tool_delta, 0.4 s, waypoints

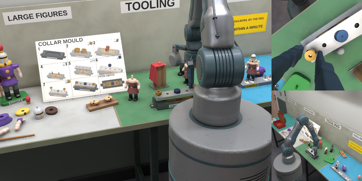R 231 621 1258, 0 100 -1, -81 1 59, 37. Base. Camera 691, -2 45 89, 100 5 0

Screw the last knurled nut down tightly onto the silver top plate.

R513494500500500391500 B500500500
